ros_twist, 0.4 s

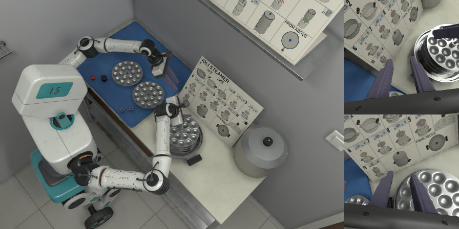R 600 -198 1049, 63 8 -77, -31 -89 -34, 38. L 631 -48 1069, 32 -50 -80, -70 -70 16, 38. Base. Camera 55 -707 2394, 31 35 -88, 82 -57 6

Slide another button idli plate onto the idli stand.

right_twist: {linear: {x: -0.040, y: 0.207, z: -0.073}, angular: {x: -0.01, y: 0.01, z: -0.31}}
right_gripper: {position: 0.038}
left_twist: {linear: {x: 0.024, y: 0.196, z: -0.084}, angular: {x: -0.14, y: 0.13, z: 0.15}}
left_gripper: {position: 0.038}
cmd_vel: {linear: {x: 0.000, y: 0.000}, angular: {z: 0.000}}
